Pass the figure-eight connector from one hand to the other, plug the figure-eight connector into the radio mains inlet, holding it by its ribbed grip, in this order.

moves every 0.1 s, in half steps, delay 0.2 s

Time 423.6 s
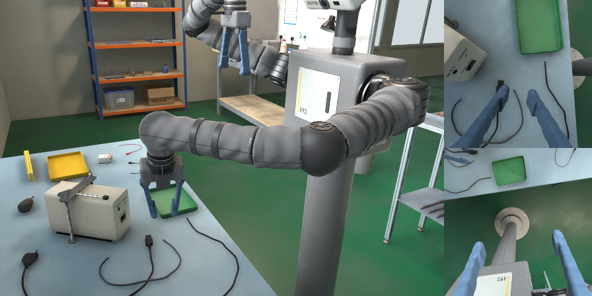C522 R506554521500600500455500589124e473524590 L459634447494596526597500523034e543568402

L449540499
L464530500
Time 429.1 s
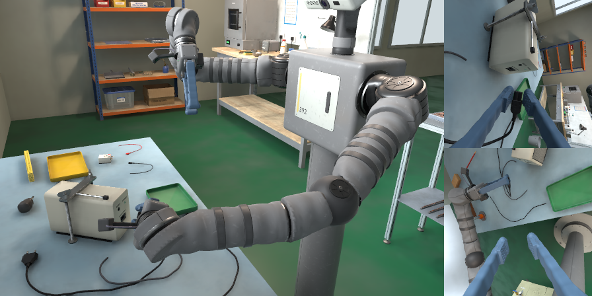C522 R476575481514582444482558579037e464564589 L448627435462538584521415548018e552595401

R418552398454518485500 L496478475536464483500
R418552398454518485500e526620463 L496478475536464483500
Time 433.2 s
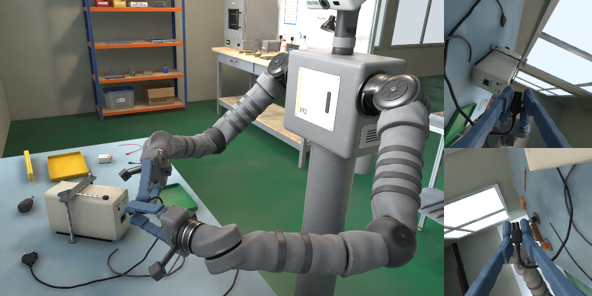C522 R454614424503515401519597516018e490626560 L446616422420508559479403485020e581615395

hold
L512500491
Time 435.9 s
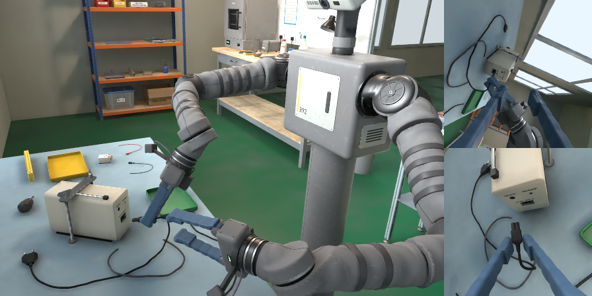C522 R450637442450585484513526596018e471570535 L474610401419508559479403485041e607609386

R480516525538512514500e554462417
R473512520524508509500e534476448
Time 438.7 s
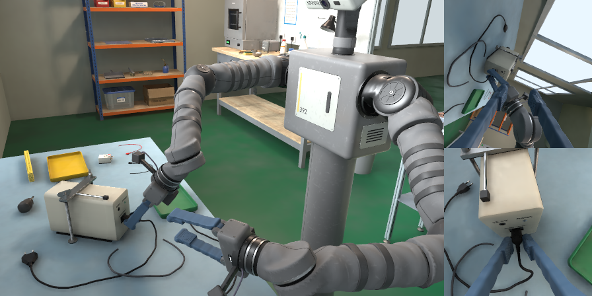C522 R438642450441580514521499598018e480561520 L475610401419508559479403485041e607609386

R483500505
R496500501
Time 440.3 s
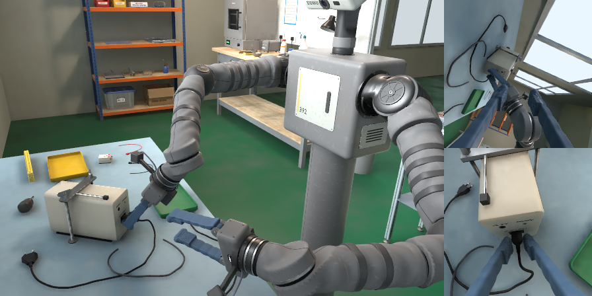C522 R436642450441579513521499598029e479561520 L474610401419508559479403485041e607609386

R507490498
R514474497
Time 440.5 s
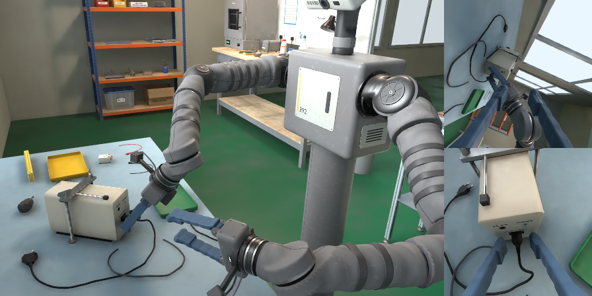C522 R436642450441579513521499598044e479561520 L474610401419508559479403485041e607609386

R531456492499500497500
R547442489499500491500
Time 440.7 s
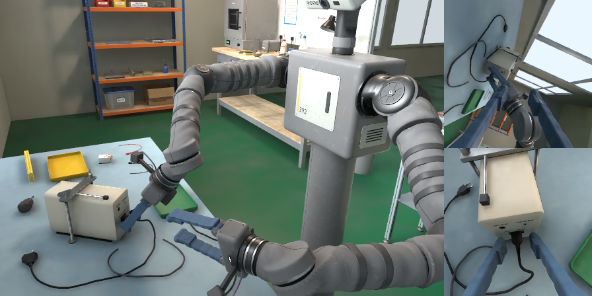C522 R437642450441579514521499598044e479561520 L474610401420508559479403485041e607609386

R568442484496500482500
R582448481493500472500e497468509
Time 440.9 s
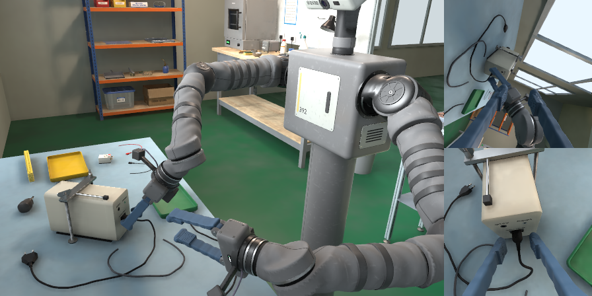C522 R438639450441579513521500598044e480559520 L474610401420508559479403485041e607609386

R590458480492502465500e493480512
R590464480490502462500
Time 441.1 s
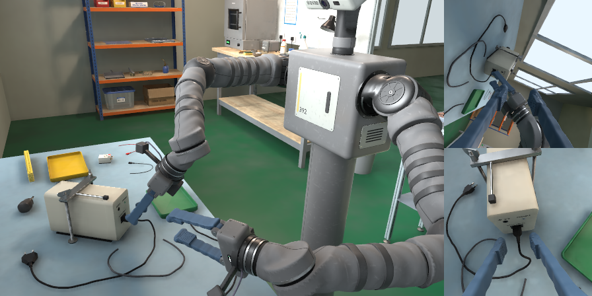C522 R443634449444582513521500598044e480555520 L475610401420508559479403485041e607609386

R583470482492500463500
R576474483493500466500
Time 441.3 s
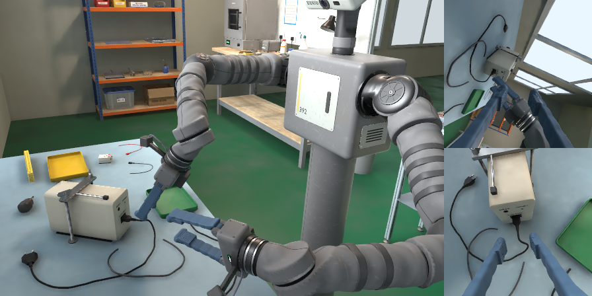C522 R450631447451586511521500598044e479553521 L475610401420508559479403485041e607609386

R568476484494500470500
R560480488494500475500
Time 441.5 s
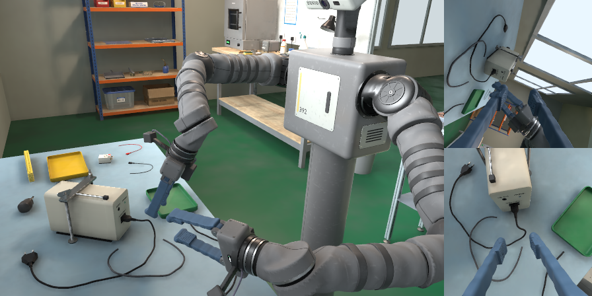C522 R457628446460591509522500598044e479552522 L475610401420508559479403485041e607609386

R544484491496500482500
R527490495498500489500
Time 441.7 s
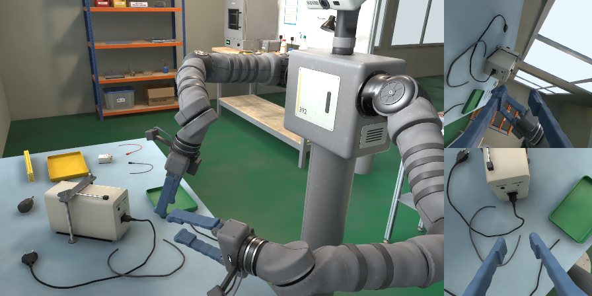C522 R463626445468594507521500598044e478552522 L475610401420508559479403485041e607609386

R511496498498500493500
hold
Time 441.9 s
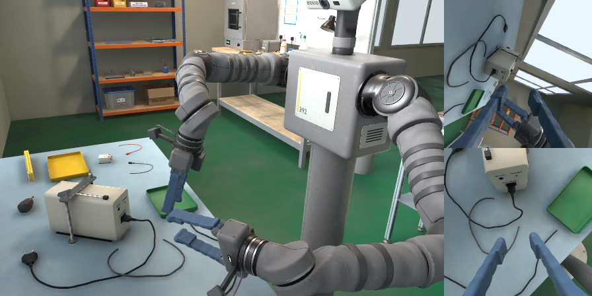C522 R467625444474596506521500598044e478551523 L475610401420508559479403485041e607609386

hold
hold
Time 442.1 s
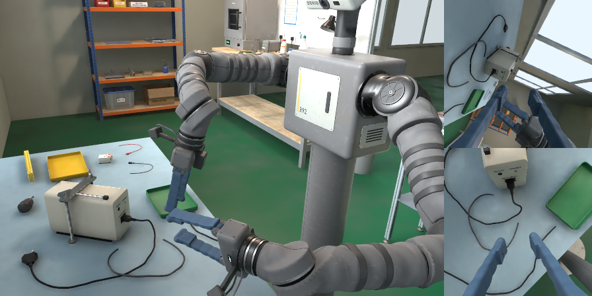C522 R468624443476597505521500598044e478551523 L475610401419508559479403485041e607609386

hold
hold
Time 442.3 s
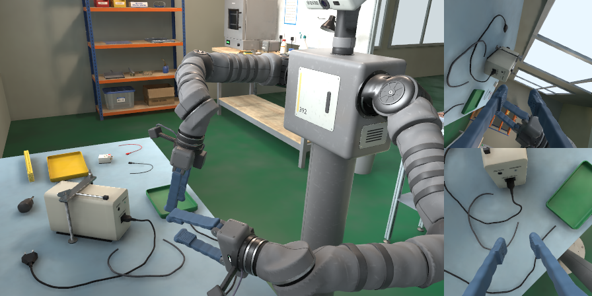C522 R468624443476597505521500598044e478551523 L475610401419508559479403485041e607609386

hold
hold
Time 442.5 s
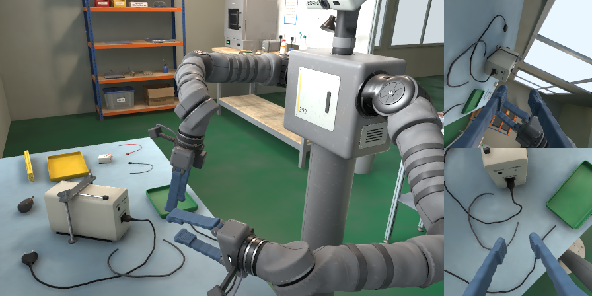C522 R468624443477597505521500598044e478551523 L475610401419508559479403485041e607609386

hold
hold
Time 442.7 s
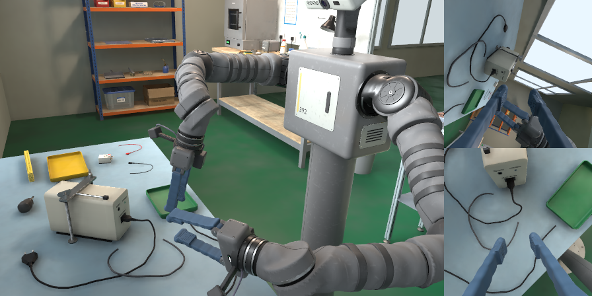C522 R468624443477597505521500598044e478551523 L475610401419508559479403485041e607609386

hold
hold
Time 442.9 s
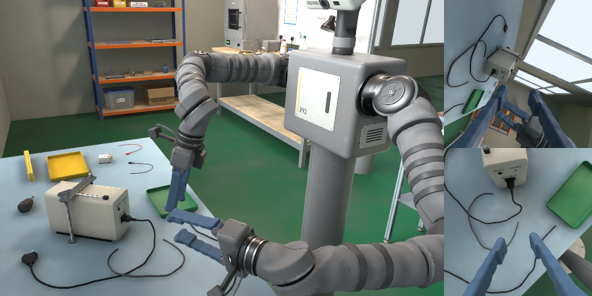C522 R468624443477597505521500598044e478551523 L475610401419508559479403485041e607609386

done
